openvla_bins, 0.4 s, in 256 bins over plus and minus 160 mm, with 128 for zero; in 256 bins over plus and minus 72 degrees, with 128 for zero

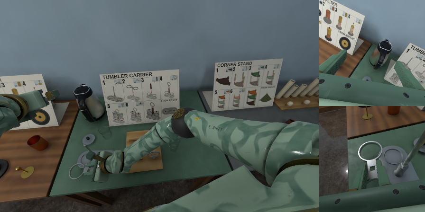R -311 282 595, -82 36 45, -3 -81 59, 21. L -405 -24 443, -36 -21 91, 90 -33 28, 110. Base. Camera 1463, 0 -66 -75

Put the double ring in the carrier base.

131 81 79 124 128 128 0 128 128 128 128 128 128 255 128 128 128
